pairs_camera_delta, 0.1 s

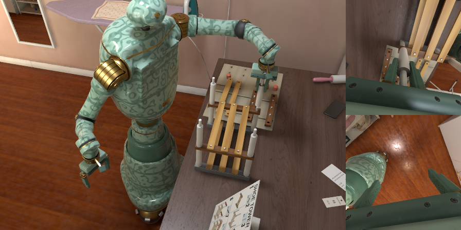R -326 263 1446, 3 72 70, -60 57 -56, 110. L 404 -121 1522, 3 72 70, -96 -18 22, 25. Base. Camera 1305, -3 -72 -70

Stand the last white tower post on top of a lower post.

R: position x=+0 y=+0 z=+0 | L: position x=+0 y=-1 z=+1 grip=-25 | base forward=+0 left=+0 turn_left=+0.0
